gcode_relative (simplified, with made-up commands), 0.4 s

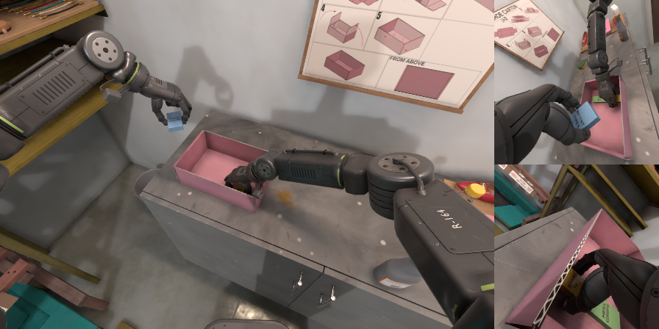R 537 41 816, 0 0 -100, 38 92 0, 53, tips 13 6 104, 20 72 106, 5 72 105, -8 34 54, -18 33 48. L 576 199 1084, 0 0 -100, -30 96 0, 31, tips 13 -16 104, 20 -60 106, 5 -60 105, -8 -35 48, -18 -35 43. Base. Head 2 51. Camera 131 3 1466, 62 2 -78, 3 -100 0

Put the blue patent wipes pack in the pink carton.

T1 G91 G1 X-0.2 Y0.6 Z37.2 A0.0 B0.0 C0.0 S52.5
T1 M100 (little) 0.9 -0.1 1.6
T2 G91 G1 X3.3 Y-19.8 Z-60.8 A0.0 B0.0 C0.0 S16.2
